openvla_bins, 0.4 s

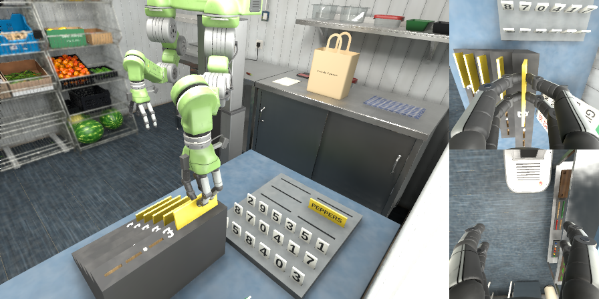R -368 -133 1184, -4 85 52, 70 39 -60, 126, tips 18 -74 147, 18 74 147, -18 74 147, -18 -74 147. L -53 118 656, 3 88 47, 70 32 -64, 0, tips 18 7 146, 18 -8 146, -18 -8 146, -18 8 145. Base. Camera 678, 4 -85 -52

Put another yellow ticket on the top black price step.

128 128 128 128 128 128 255 128 128 128 128 128 128 128 128 128 128 128 128 130 134 127 141 122 138 0 128 129 128 128 128 128 128 128 128 128 129 128 128 128 128
